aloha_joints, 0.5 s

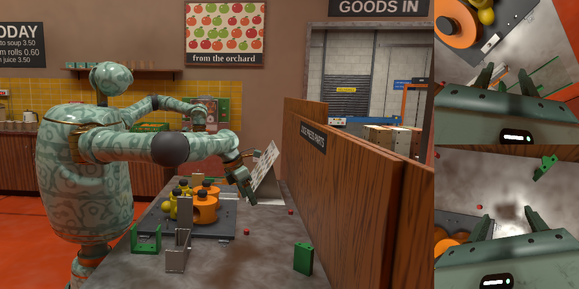R joints 103 48 -100 105 -131 83 32, 552 -221 1063, 42 3 -91, 10 -99 1, 74. L joints 131 55 -126 109 -102 95 -143, 443 303 1101, 0 0 -100, -34 94 0, 53. Torso joints 374. Base. Camera 266 -1201 1418, 17 97 -17, 98 -17 2
[2.287, 0.968, -2.195, 1.895, -1.777, 1.662, -2.503, 0.48, 1.791, 0.831, -1.746, 1.841, -2.294, 1.445, 0.560, 0.67, 0.374, 0.000, 0.000, 0.000]

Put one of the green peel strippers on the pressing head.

[2.287, 0.967, -2.195, 1.894, -1.777, 1.662, -2.503, 0.48, 1.633, 0.929, -1.651, 1.473, -1.997, 1.037, -0.054, 0.67, 0.374, 0.000, 0.000, 0.000]
